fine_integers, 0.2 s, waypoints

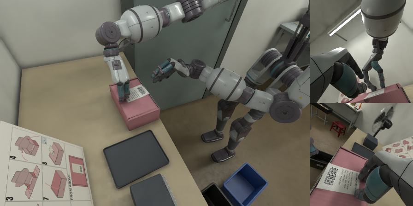R 834 -4 901, 0 1 -100, -3 100 1, 29, tips 21 31 154, 30 81 154, 6 81 154. L 673 -35 935, 91 19 -38, -33 -24 -91, 4, tips 21 -40 153, 24 -76 154, 9 -54 86. Base. Camera 892 565 1474, -24 -62 -75, -96 28 7
83390,-382,90064,394,-31374,-202,2932,2128,3134,15367,2998,8093,15426,583,8118,15447,67347,-3471,93480,-17340,11764,-9742,424,2110,-4042,15280,2378,-7569,15445,874,-5444,8606,0,0,0

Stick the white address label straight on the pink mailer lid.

83488,-458,89246,430,-31374,-395,2887,1780,3268,15368,2995,8115,15432,583,8194,15457,67385,-3506,93362,-17328,11744,-9726,607,2121,-3919,15307,2365,-7687,15453,870,-5468,8840,10,3,2
